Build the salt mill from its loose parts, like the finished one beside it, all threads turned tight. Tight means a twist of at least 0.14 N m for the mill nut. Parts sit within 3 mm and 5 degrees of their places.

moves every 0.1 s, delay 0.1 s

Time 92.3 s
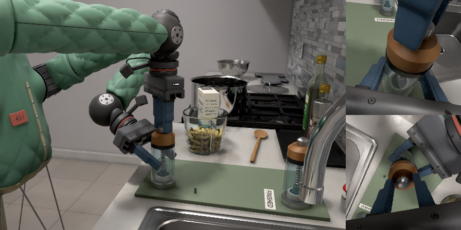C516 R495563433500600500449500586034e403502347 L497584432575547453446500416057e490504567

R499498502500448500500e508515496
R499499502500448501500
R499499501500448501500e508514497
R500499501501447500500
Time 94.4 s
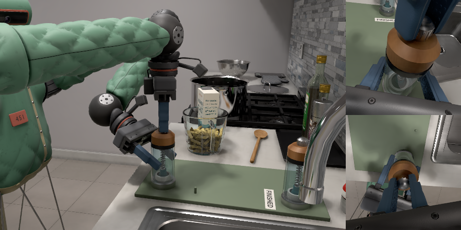C516 R495563433500600500510500400021e409519342 L497584432575547453446500416057e490504567

R499499501500544500500e500494502
R499499501500549500500
R499499502499550500500e500490504
R499499502499551500500
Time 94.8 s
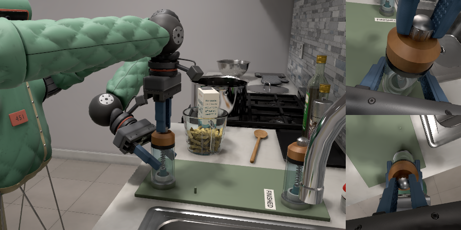C516 R495563433500600500463500407020e408516343 L497584432575547453446500416057e490504567

R499499502499551500500
R499499502500549500500e501492504
R499499502500550500500
R499499502499550500500e501490505
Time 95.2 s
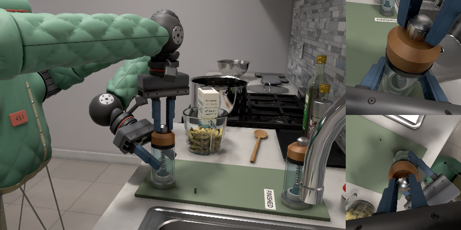C516 R495563433500600500406500467020e406511344 L497584432574547452446500416057e490504567

R499499502500549500500
R499499502500550500500e500490505
R499499502500550500500
R500499502500550500500e500489506
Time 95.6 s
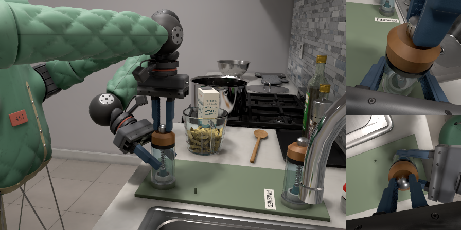C516 R495563433500600500409500541020e405506346 L497584432574547452446500416057e490504567

R500499502500550500500
R500499502500550500500e500488506
R500499501500550500500
R500499501500549500500e500488507
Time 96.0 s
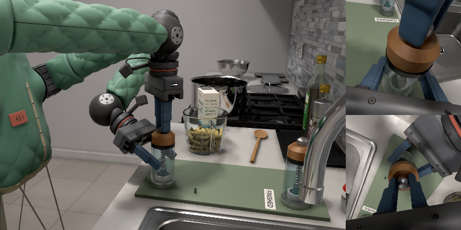C516 R495563433500600500463500593020e403500348 L497584432574547452446500416057e490504567

R500499501499546500500
R500499501499536500500
R500499501499527500500
R500499501499526500500e502492506
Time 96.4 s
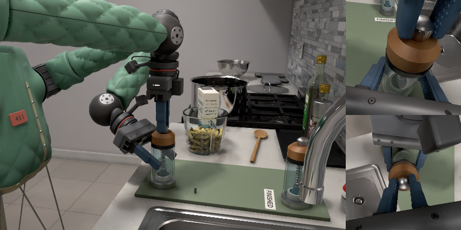C516 R495563433499600500527500596020e401495350 L497584432574547453446500416057e490504567

R500499501499525499500e503497503
R500499501499525499500e507508498
R500499500500522500500
R500499501500515500500
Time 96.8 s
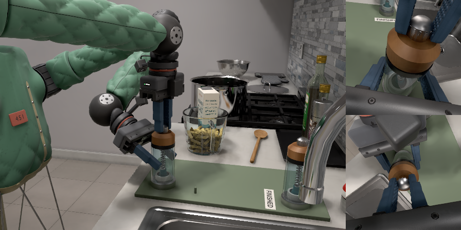C516 R495563434500600500561500579020e401494351 L497584432574547452446500416057e490504567

R500499501500511500500
R499498501500498500500 L499498501500500500500
L499498501
hold
